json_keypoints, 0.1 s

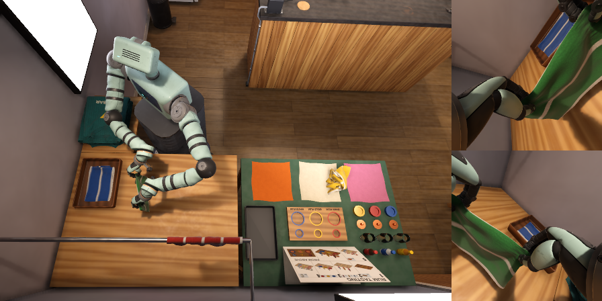R 407 193 177, 13 20 -97, 83 -56 -1, 1, tips 14 36 102, 17 49 105, 3 49 104. L 497 329 175, 13 20 -97, -83 56 1, 1, tips 14 -36 102, 17 -50 105, 3 -50 104. Base. Camera 403 756 1495, -31 -21 -93, -66 75 4
{"right": {"points": [391.5, 168.3, 293.4, 398.5, 198.4, 177.0, 415.7, 186.8, 176.8], "thumb": [13.5, 35.8, 102.1], "index": [17.3, 49.0, 104.6], "middle": [3.4, 49.3, 104.2]}, "left": {"points": [481.7, 304.6, 291.4, 488.4, 334.7, 175.0, 505.7, 323.0, 174.8], "thumb": [13.8, -36.2, 102.5], "index": [16.8, -49.8, 104.9], "middle": [3.3, -49.6, 104.3]}, "base": [0.0, 0.0, 0.000]}

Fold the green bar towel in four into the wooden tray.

{"right": {"points": [390.3, 168.2, 293.8, 397.8, 198.0, 177.4, 414.4, 186.8, 177.3], "thumb": [14.3, 44.8, 98.3], "index": [16.9, 40.9, 101.6], "middle": [3.7, 46.0, 103.0]}, "left": {"points": [480.5, 304.6, 292.0, 487.8, 334.4, 175.5, 504.4, 323.2, 175.4], "thumb": [14.6, -45.8, 98.7], "index": [16.9, -41.4, 102.0], "middle": [3.4, -46.6, 103.2]}, "base": [-2.4, -0.9, -0.106]}
